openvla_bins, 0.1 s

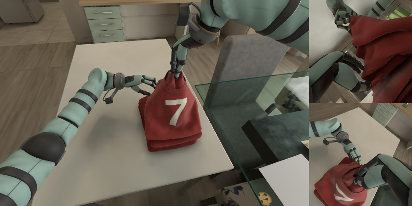R 58 -80 390, -17 89 43, -29 -47 84, 0, tips 12 34 104, 19 39 105, 3 40 105. L -11 -49 560, 74 43 51, -67 47 57, 31, tips 12 -17 105, 17 -61 106, 3 -61 106. Base. Head -8 38. Camera 504, 3 -63 -77

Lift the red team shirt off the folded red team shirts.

128 128 128 128 128 128 0 128 128 128 128 128 128 128 128 128 132 128 129 128 129 128 100 128 128 128 128 128 128 128 128 128 128 128 128 128 128
